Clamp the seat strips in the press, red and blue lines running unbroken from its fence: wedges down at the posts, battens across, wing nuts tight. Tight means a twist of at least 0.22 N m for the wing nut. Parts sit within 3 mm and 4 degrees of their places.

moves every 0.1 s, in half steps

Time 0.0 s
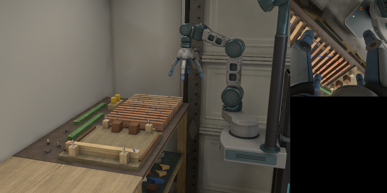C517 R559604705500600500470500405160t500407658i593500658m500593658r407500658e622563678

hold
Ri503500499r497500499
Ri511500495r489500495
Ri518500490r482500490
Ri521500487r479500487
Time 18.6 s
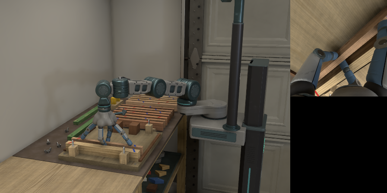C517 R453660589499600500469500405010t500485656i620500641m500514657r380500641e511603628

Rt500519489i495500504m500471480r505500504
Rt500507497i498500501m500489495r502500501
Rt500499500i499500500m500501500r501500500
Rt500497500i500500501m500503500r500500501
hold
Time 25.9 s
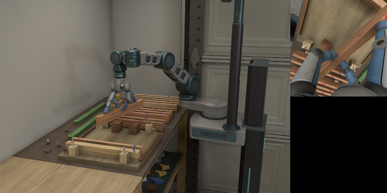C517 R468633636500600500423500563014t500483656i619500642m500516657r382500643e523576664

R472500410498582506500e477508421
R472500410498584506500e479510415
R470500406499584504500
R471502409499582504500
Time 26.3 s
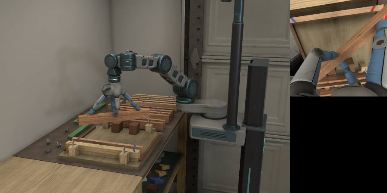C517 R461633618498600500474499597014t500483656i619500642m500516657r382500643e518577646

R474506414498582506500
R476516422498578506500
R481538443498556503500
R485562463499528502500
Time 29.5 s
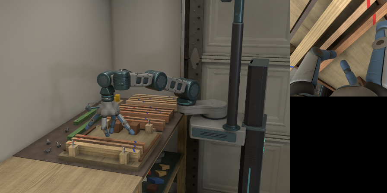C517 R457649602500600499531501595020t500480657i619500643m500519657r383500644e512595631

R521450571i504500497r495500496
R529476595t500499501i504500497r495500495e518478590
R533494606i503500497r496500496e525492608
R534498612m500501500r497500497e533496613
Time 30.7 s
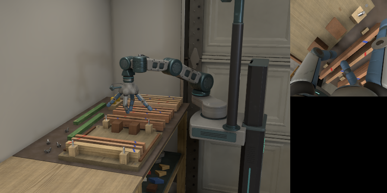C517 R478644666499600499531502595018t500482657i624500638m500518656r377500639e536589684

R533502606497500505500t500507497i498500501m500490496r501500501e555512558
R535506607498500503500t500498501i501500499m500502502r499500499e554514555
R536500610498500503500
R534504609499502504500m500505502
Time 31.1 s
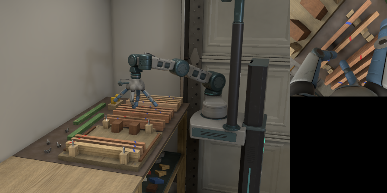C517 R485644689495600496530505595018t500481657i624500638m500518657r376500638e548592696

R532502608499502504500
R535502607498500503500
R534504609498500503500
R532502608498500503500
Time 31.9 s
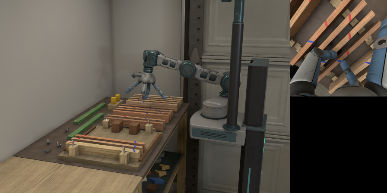C517 R500645734488599493530511595020t500480658i625500638m500520657r376500638e562598715

R532502608499500504500
R533504606497500505500
R535502607497500505500
R535502607498500506500
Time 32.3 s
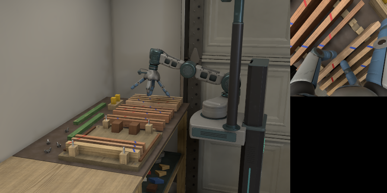C517 R506646754485598491529513595020t500480658i625500638m500520657r376500638e566601727

R535502607498502506500
R533502606e503508570
R533502606498500503500e501502572
R530502601497500505500e501506572
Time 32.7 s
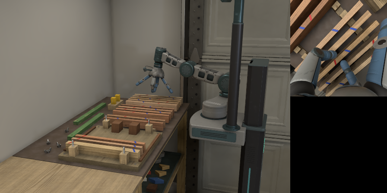C517 R514646779481598489529516594020t500480658i625500638m500520657r376500638e568603741

R527502587498500506500e502504560
R520502563e499504543
R509500533e496498519
hold
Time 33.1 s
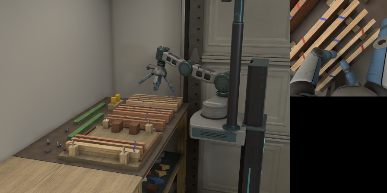C517 R518646790479597488529518594020t500480658i625500638m500520657r376500638e568604751

hold
hold
R500514500506500492500
R500528500510500482500
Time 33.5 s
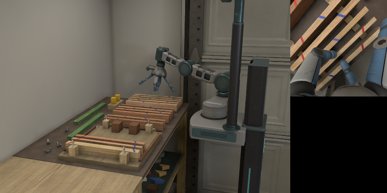C517 R518647790481598490529516594020t500480658i625500638m500520657r376500638e568603750

R498540496513500475500
R499548497515502471500
R499548497512500479500
R498546499508500489500
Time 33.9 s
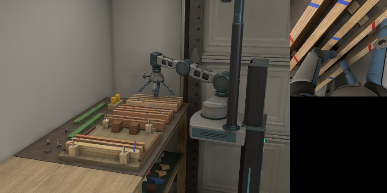C517 R518657790498600498531502595020t500480658i625500638m500520657r376500638e563602747

R500538500
R502530501
R501516498
R501506498
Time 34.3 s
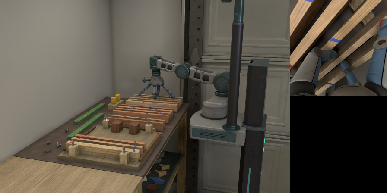C517 R518663790500600500531500595020t500481657i625500638m500520657r376500638e562607746

hold
Rt500505500m500496500
hold
Rt500505500m500495500
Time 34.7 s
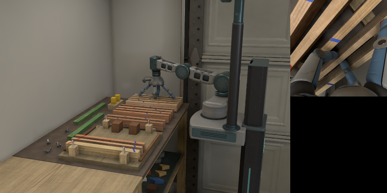C517 R518663790500600500531500595014t500485658i625500638m500517657r376500638e562607746

R498500499t500505500m500495500
Rt500505498i499500501m500493497
Rt500514491i495500505m500478487r503500503
Rt500523484i493500506m500465474r506500506
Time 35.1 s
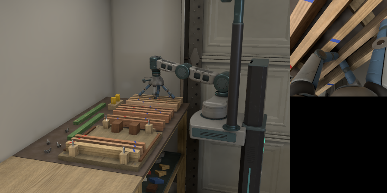C517 R518664790500600500531500595009t500487657i622500640m500515657r377500639e562607746

Rt500525482m500463470r507500506
R500494500t500524484i493500505m500463471r507500506
R502476501i493500505r507500506
R502454501
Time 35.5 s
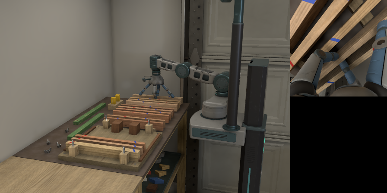C517 R518660790500600500531500595008t500488656i619500642m500515657r380500642e562606746

R500426500i493500505r508500506
R498408499
R497398491
R493400475
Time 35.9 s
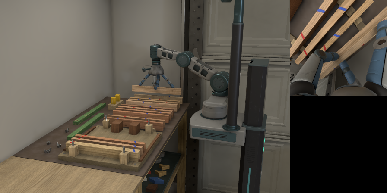C517 R518641789500600500531500595008t500488656i619500642m500515657r381500643e563588745

R481428443
R472462415
R467488397
R465498393e503498443
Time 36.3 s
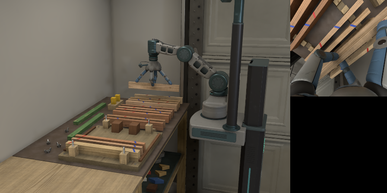C517 R512634771500600500531500595008t500488656i619500642m500515657r381500643e562578737

R465502393500500500500e503504443
R468502392e499506446
R466502391e498508447
R465504393499500502500
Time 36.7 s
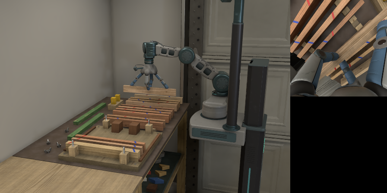C517 R504635748499600501531500595008t500488656i619500642m500515657r381500643e563579725

R467500394
R465502393
R465502393e483504454
R465502393
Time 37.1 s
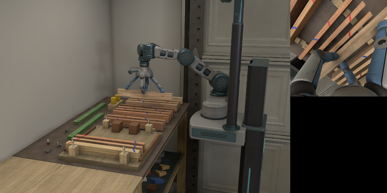C517 R498635728499600501531500595008t500488656i619500642m500515657r381500643e559580714

R468502392501498503500
R465502393e479506454
R467502394e476504457
R467502394t500523485m500462471e469504457
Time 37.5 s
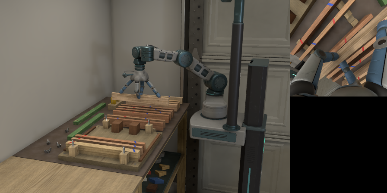C517 R490636705498600501531500595008t500488656i619500642m500515657r381500643e554580705

R464504394
R465502393
R467502394501500503500
R467502394
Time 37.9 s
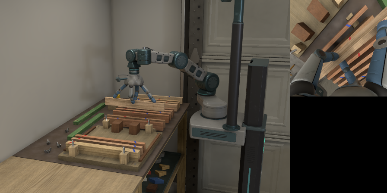C517 R482637680497600501531499595008t500488656i619500642m500515657r381500643e545581695

R467502394
R465502393
R465502393
R466502391
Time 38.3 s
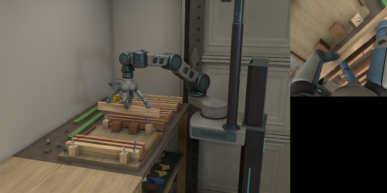C517 R475637658497600502531499595008t500488656i619500642m500515657r381500643e535581682

R466500391
R466500391499498504500
R468502392
R467502394
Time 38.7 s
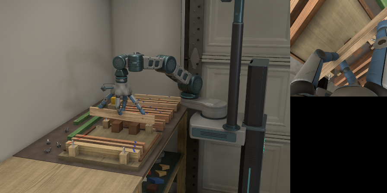C517 R467638635496600502531500595008t500488656i619500642m500515657r381500643e526582667

R464502394499500502500m500462469
R465506396
R470520403
R474540418501500503500
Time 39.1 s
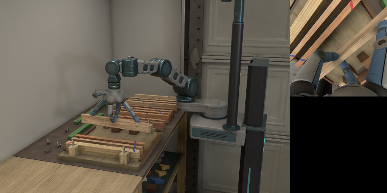C517 R461640616496600502531500595008t500488656i619500642m500515657r381500643e519583649

R481560450
R490570479
R496562499
R499546504
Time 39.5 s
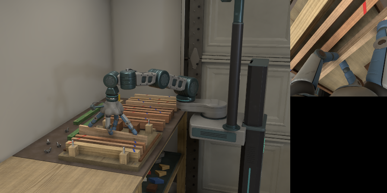C517 R459654609495600502531500595008t500488656i619500642m500515657r381500643e516596643

R504526501
R508512498
R506512499496500495500
R501518498497500491500
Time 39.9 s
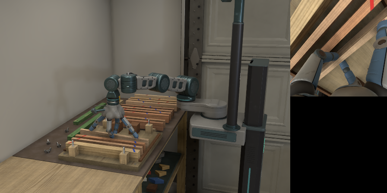C517 R460658609497600501531500595008t500488656i619500642m500515657r381500642e516601644

R497514501498500492500
hold
R500500500
hold
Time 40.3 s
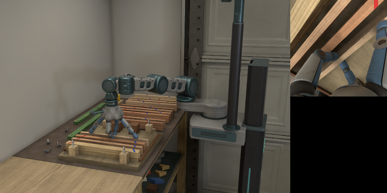C517 R460660609500600500531500595008t500488656i619500642m500515657r381500642e514603644

hold
hold
R501500503t500517490i495500504m500469478r505500504
Rt500506497i498500501m500489494r502500501
Rt500499500i499500500m500501500r501500500
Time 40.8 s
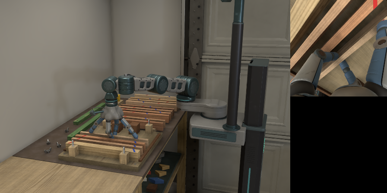C517 R460660609500600500531500595009t500487657i619500642m500515657r381500642e514603644

Rt500497500i499500500m500503500r501500500
Ri500500501r501500501
Ri499500501
R500498500i499500501r503500503
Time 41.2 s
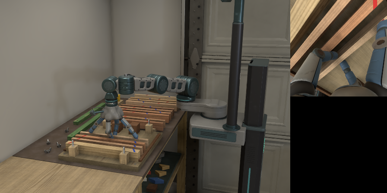C517 R460659609500600500531500595015t500484657i619500642m500518657r380500642e514603644

R499480502i500500499r501500502
R501458506i499500500
R507436517i501500500r499500499
R512430535t500499500i502500499r497500498
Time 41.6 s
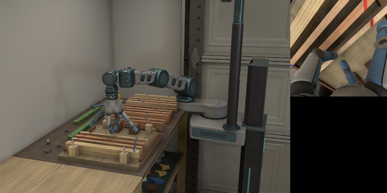C517 R460650611500600500531500595015t500484657i619500642m500518657r381500643e515595645

R520448565t500498500i503500498m500501500r496500496
R528476590t500498501i503500497r496500496e531474582
R533492603i503500497e534494587
R533496606t500499501r498500498
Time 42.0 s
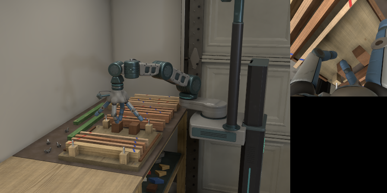C517 R466644630499600500531500595018t500482657i623500639m500519657r377500639e521588660

R534498602
R534500602r499500499
R533500603
R533500603
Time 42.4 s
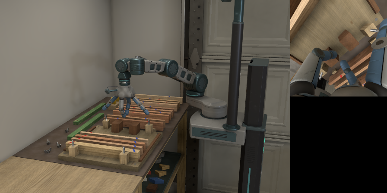C517 R473644651499600500531500595018t500481658i624500638m500519657r376500638e530588675

R533502603499500502500
R535502604497500505500t500497500m500503501
R535502604495500507500
R533504606496500509500e569526558
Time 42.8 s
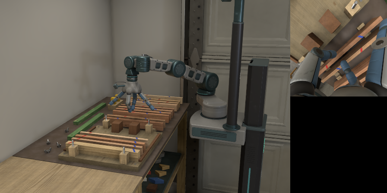C517 R480645673494600497530505595023t500479658i624500638m500521658r376500638e541591688

R533506606495500511500m500502500e571532552
R535504607495502511500e560536544
R533504606493502510500e550534540
R532506605494500508500
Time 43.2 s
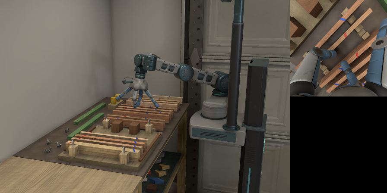C517 R487645692487599493530510595025t500478658i624500638m500522658r376500638e555599697

R535504604496500509500
R534504602496502509500
R527504584494502508500
R519504564497500505500
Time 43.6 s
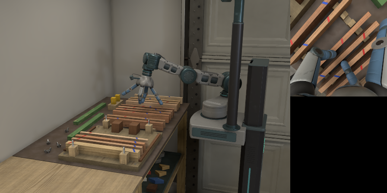C517 R494646714479597489529517594025t500478658i624500638m500522658r376500638e561605705

R510502534499500502500
hold
hold
R497514501506500492500
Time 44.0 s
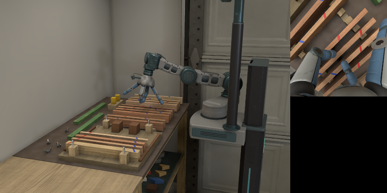C517 R495647717479597489529517594025t500478658i624500638m500522658r376500638e562606707

R497528501510500482500
R496542499513500475500
R496548499515500471500
R496548499512500479500
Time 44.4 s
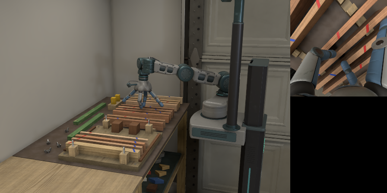C517 R494656717497600498531503595025t500478658i624500638m500522658r376500638e557602707

R498546499508500489500
R500538500
R500530500
R500518500
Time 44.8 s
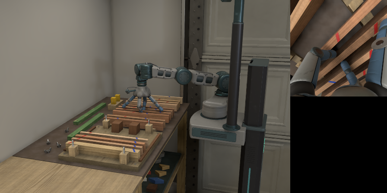C517 R494663717500600501531499595024t500479658i624500638m500521657r376500638e554606707

hold
hold
Rt500505500m500496500
hold
